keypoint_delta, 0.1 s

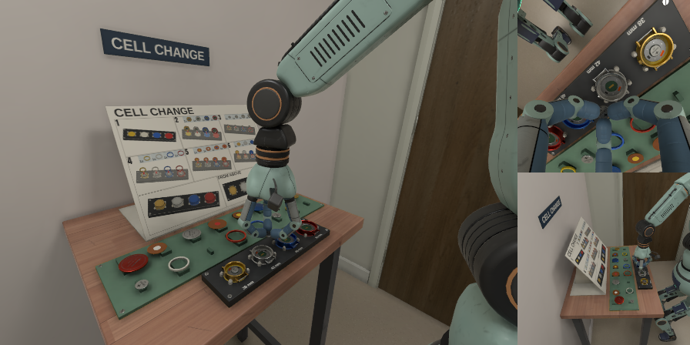R 26 265 410, 0 100 1, -88 -1 48, 10, tips 0 -14 133, 11 7 132, -11 6 132. Base. Camera 1179, 1 31 95, 100 -3 0

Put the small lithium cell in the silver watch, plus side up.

R491513485495500499504500497t500502498i498499499m501499500 B500500500
